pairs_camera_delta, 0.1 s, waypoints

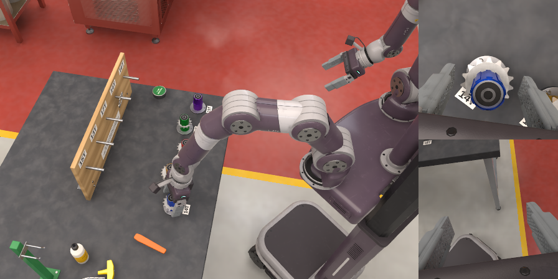R 422 -224 1431, -73 36 59, 7 -81 58, 94. L -123 203 1327, -25 63 73, -34 -77 54, 82. Base. Camera 1252, 3 -57 -82

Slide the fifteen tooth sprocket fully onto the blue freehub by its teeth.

R: position x=+0 y=+0 z=+0 rotation rx=+0.0 ry=-0.1 rz=+0.0 | L: position x=+3 y=-18 z=-26 rotation rx=-0.5 ry=-0.2 rz=+0.8 | base forward=+0 left=+0 turn_left=+0.0
